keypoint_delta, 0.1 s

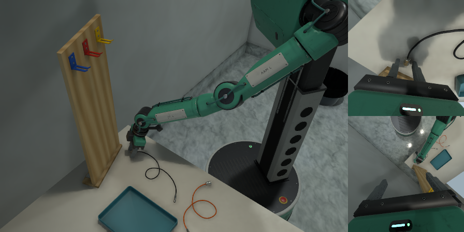R -85 439 1120, 0 100 0, 29 0 -96, 110. L -170 1147 949, -32 94 -10, 24 -2 -97, 35. Camera 1163, 1 70 72, 100 -2 0

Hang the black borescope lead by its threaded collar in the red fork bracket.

R500500500 L500501501499500499499500499
